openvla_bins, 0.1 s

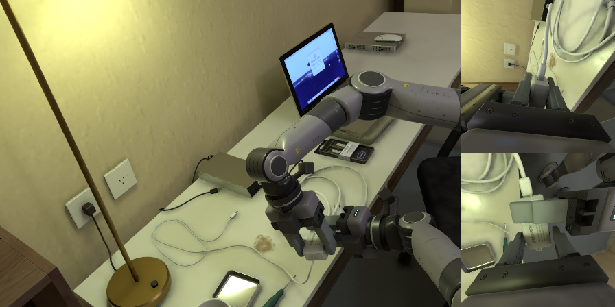R 169 185 835, 50 79 36, 77 -21 -61, 57. L 183 163 886, -72 11 69, 46 81 36, 31. Camera 780, -18 -81 -56

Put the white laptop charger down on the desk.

128 128 128 128 128 128 97 128 128 128 128 128 128 0
